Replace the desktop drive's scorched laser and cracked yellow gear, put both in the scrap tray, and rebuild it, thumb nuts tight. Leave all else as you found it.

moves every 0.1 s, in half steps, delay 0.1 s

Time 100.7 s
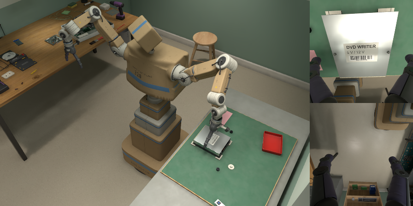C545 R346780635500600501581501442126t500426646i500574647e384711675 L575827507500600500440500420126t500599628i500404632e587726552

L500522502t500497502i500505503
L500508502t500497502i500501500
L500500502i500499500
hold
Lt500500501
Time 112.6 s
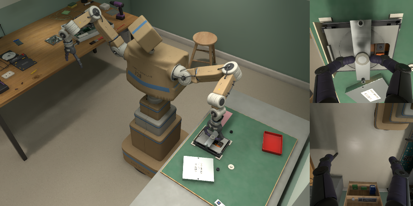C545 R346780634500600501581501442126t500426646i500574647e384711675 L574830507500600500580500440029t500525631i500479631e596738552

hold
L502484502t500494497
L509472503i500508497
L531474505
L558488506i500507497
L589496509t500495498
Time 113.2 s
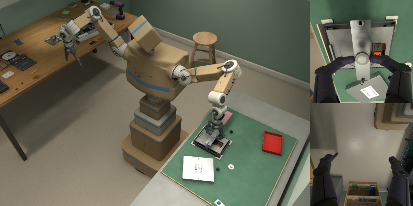C545 R346780634500600501581501442126t500426646i500574647e384711675 L577826507500600500580500440029t500525630i500479631e596736554

L607498509
L617496510
L617496510i500507497
L609496509
L599504511t500496498
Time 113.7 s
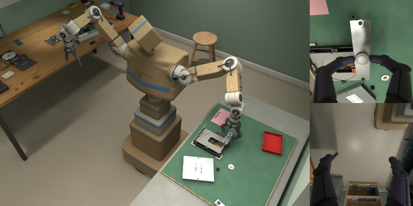C545 R346780634500600501581501442126t500426646i500574647e384711675 L603826509499600500580501440029t500525630i500479631e598734560

L572528507
L541554505
L517568503
L504568501
L498550502
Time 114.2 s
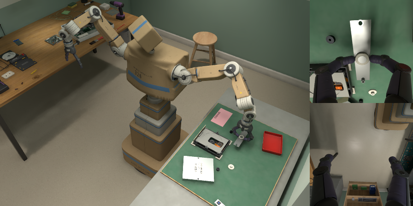C545 R346780634500600501581501442126t500426646i500574647e384711675 L619836510499600500580501440029t500525630i500479631e600741556

L498528502
hold
L498500502
hold
hold
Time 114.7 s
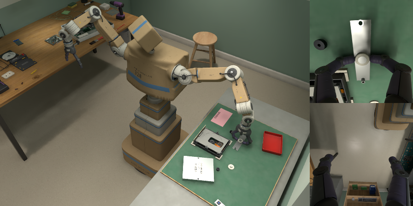C545 R346780634500600501581501442126t500426646i500574647e384711675 L619843510500600500580500440029t500525630i500479631e601745555

Lt500498499i500503499
Lt500499500i500500501
Lt500502500i500498500
Lt500505500i500495500
Lt500509500i500489500
Lt500505500i500491500
hold
Lt500499500
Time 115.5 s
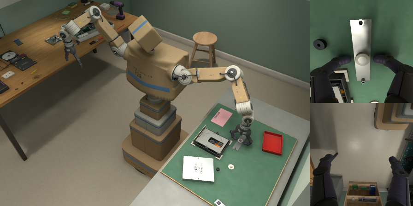C545 R346780634500600501581501442126t500426646i500574647e384711675 L619844510500600500580500440046t500533630i500470631e601745555

L500482502
L500458502
L500432502
L499412504
L491418504500506500500
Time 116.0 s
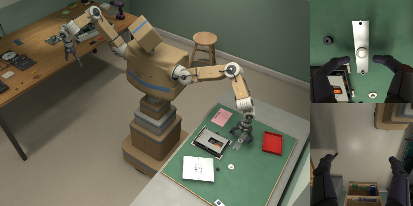C545 R346780634500600501581501442126t500426646i500574647e384711675 L619836510500600500580500440046t500532630i500469631e600741557

L478442502500520500500
L457468499500540500500
L433486502502562502500
L417494503500578502500
L411498502500584500500
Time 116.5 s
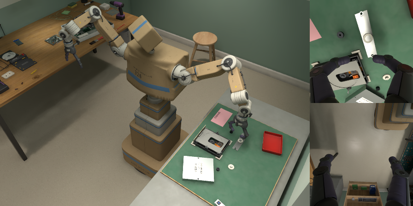C545 R346780634500600501581501442126t500426646i500574647e384711675 L609824510500600500556500417046t500532630i500469631e596732560

L411496502500584500500
L409496502500584502500
L411498502500584502500e488490490
L411498502500584502500
L417500501500578502500
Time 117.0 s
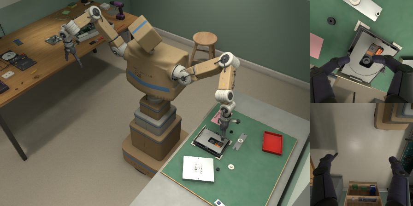C545 R346780634500600501581501442126t500426646i500574647e384711675 L588824510501600500491500400046t500532630i500469631e591726559

L425502501500572502500
L441510502500556502500
L466514502500532502500
L488514502
hold
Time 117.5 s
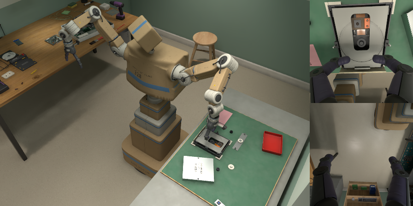C545 R346780634500600501581501442126t500426646i500574647e384711675 L571827510501600500440501420046t500532630i500469631e588726554

L500500502
hold
hold
Lt500504506i500488515
Lt500520515i500480515
Lt500529514i500469512
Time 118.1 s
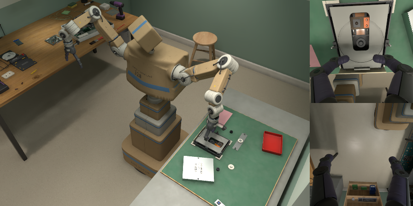C545 R346780634500600501581501442126t500426646i500574647e384711675 L571827510500600500440500420056t500534634i500462639e589726553

Lt500531509i500470504
Lt500522502
Lt500513500
Lt500506499
hold
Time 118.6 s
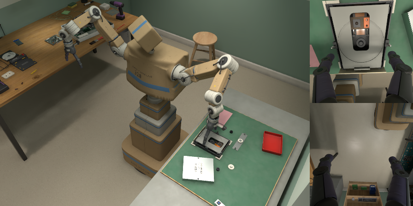C545 R346780634500600501581501442126t500426646i500574647e384711675 L571827510500600500441500420126t500572646i500428647e589726553

hold
hold
L500508502
L502526502
L502536502
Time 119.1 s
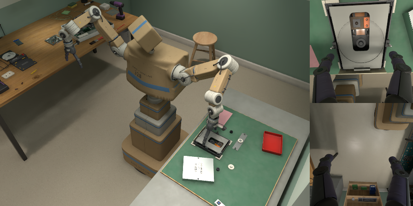C545 R346780634500600501581501442126t500426646i500574647e384711675 L571828510500600500440500420126t500573646i500427647e589727553

L500530502
L500516502
hold
hold
hold
L500498502t500488500i500512500
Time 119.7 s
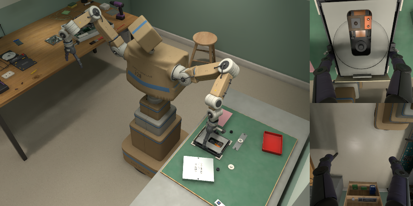C545 R346780634500600501581501442126t500426646i500574647e384711675 L571834510500600500441500420126t500573646i500427647e590730550

hold
Lt500493500i500503500
Lt500496503i500509504
Lt500489504i500521506
Lt500484504i500529505
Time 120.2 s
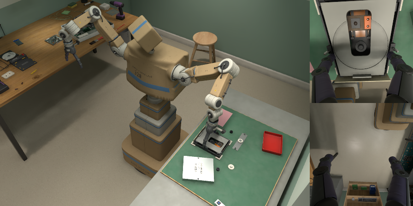C545 R346780634500600501581501442126t500426646i500574647e384711675 L571834510500600500441500420118t500567647i500432647e590731550

L500492502
L500484502t500482502i500528503
L500468502i500527503
L500448502
L500442502t500481503
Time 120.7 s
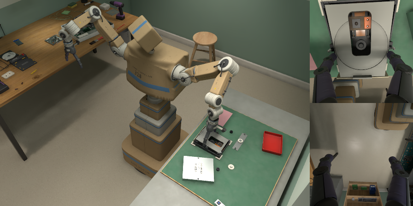C545 R346780634500600501581501442126t500426646i500574647e384711675 L571830510500600500440500420116t500567647i500434648e590729551

L498452500500502500500
L488470488500504500500
L470486469500506500500
L452494446500510500500
L436496428500514500500
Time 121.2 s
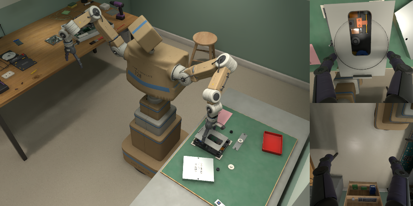C545 R346780634500600501581501442126t500426646i500574647e384711675 L567822505500600500438500422116t500567647i500434648e586724552

L426496416500516500500
L424498416498518502500
L422496414498518502500
L422496414498518500500
L429498423498516500500
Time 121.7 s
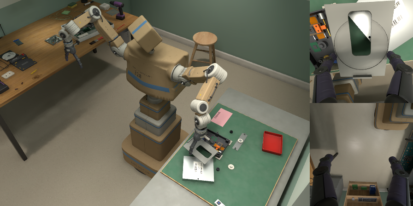C545 R346780634500600501581501442126t500426646i500574647e384711675 L548822484500600501427501432116t500567647i500434648e570726533

L439500434496514501500e431524453
L459516454496510503500
L480544477
L495556493
L502550500
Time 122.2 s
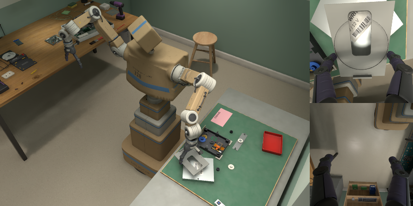C545 R346780634500600501581501442126t500426646i500574647e384711675 L536829472500600501421500438116t500567647i500434648e554732522

L502530502
L500516502
L500504502
hold
hold
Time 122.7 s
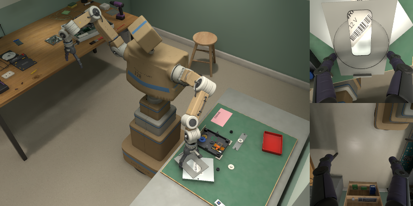C545 R346780634500600501581501442126t500426646i500574647e384711675 L536835471500600500421500438116t500567647i500434648e555737519

hold
Lt500486503i500520503
Lt500495501i500507501
L500498502t500501500i500499500
Lt500503500i500497500
Lt500504500i500497501
hold
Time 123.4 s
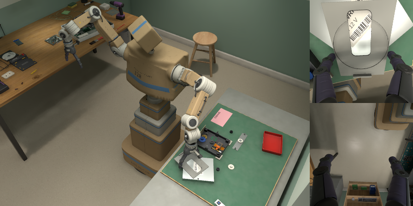C545 R346780634500600501581501442126t500426646i500574647e384711675 L536835471500600500421500438122t500570646i500431647e555737519

Lt500503500i500499500
Lt500502500i500499499
L500494502i500498499
L501474504
L503454504
L500444502
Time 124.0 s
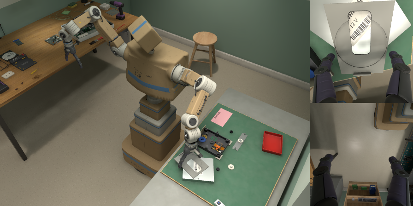C545 R346780634500600501581501442126t500426646i500574647e384711675 L537832472500600500421500438126t500574646i500428647e555736520

L500448502
L500466502
hold
hold
hold
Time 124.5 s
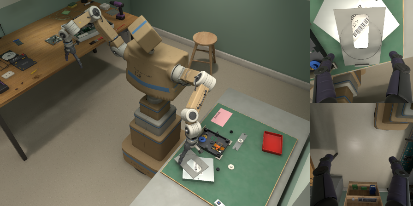C545 R346780634500600501581501442126t500426646i500574647e384711675 L536824472500600500421500438126t500574646i500428647e554731523

hold
Li500499500
Lt500501500
hold
Li500499500
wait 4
L516498511500482500500t500488500i500512500
L534498522500462500500
L555498535500444500500t500490499i500510499
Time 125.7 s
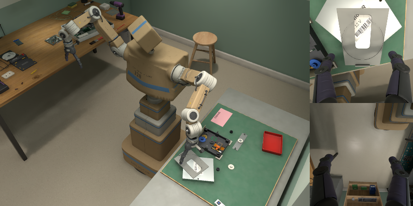C545 R345780634500600501581501442126t500426646i500574647e384711675 L538824473500600500427500432119t500568647i500432648e555731523

L566496541500432500500t500493499i500509499
L573498546502422500500t500494499i500510499
L573498544502422500500t500494500i500511500
L571498544502424498500t500494500i500512500
L571496544502424498500t500493500i500512500
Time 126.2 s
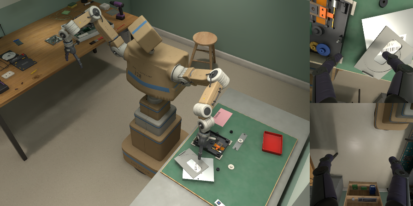C545 R346780634500600501581501442126t500426646i500574647e384711675 L555824482499600500480499402092t500556646i500448647e573733530

L571496546502422498500t500493500i500512500
L573498546502420498500t500492500i500512500e552514542
L573498544500422498500t500492500i500512500e543506545
L571498544500424500500t500492500i500512500
L569502543502428500500t500492500i500512500e530500541
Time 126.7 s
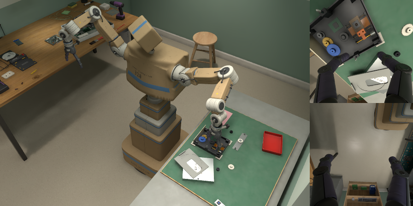C545 R346780634500600501581501442126t500426646i500574647e384711675 L574824493500600499547500412062t500544646i500466647e589737542

L562512540502434498500t500489500i500505500e520496533
L546530528502452498500t500488500i500505500e515506518
L523546516500474500500t500488500e513520502
L510536508500488500500t500499500i500505499e507520495
L503516504t500495499i500512497
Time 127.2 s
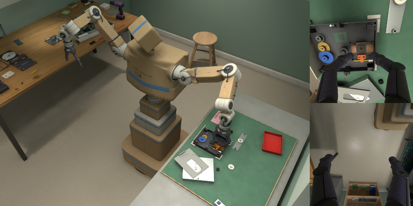C545 R346780634500600501581501442126t500426646i500574647e384711675 L585832500499600500580501440037t500528646i500475647e595739549

Lt500497499i500504499
Lt500490498i500510497
Lt500498501i500494502
hold
L501498504
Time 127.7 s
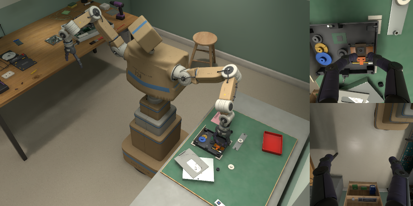C545 R346780634500600501581501442126t500426646i500574647e384711675 L585833500500600500580500440025t500523645i500482645e595740549

L501512504
L501524504
L501524504
L500514502
L498506502
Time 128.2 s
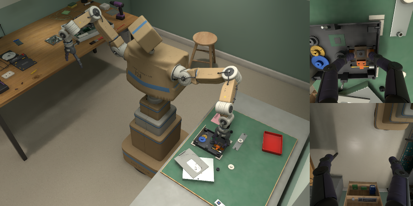C545 R346780634500600501581501442126t500426646i500574647e384711675 L586837500500600500580500440032t500525646i500476647e596742548

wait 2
Li500499500
Lt500495500i500505500
hold
Lt500494500i500505500
Lt500498499i500503499
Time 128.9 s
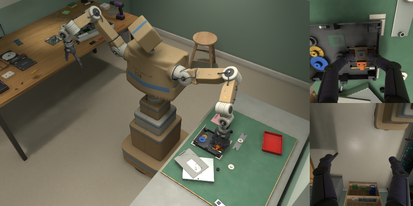C545 R346780634500600501581501442126t500426646i500574647e384711675 L585838500500600500580500440026t500521646i500479647e596743548

Lt500494498i500509497
Lt500490496i500515494
L500494502t500489496i500517494
L500484502t500488496i500517494
L500468502
L500444502
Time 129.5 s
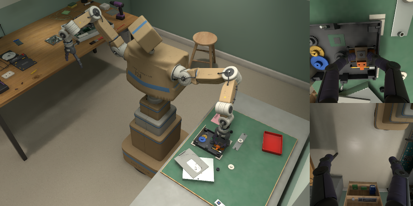C545 R346780634500600501581501442126t500426646i500574647e384711675 L586837500500600500580500440023t500520646i500481646e596742548

L500424502
L501432504
L501454504
L500480502
L500492502
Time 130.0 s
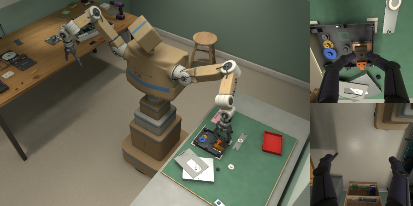C545 R346780634500600501581501442126t500426646i500574647e384711675 L586823500500600500580500440023t500520646i500481646e594735551

hold
hold
B500501500
B498508499
B495521498
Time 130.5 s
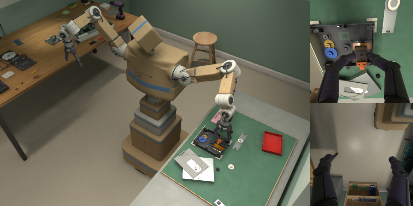C545 R346780634500600501581501442126t500426646i500574647e384711675 L586822500500600500580500440023t500520646i500481646e594735551

B492534496
B489544495
B488547495
B490543496
B492533497
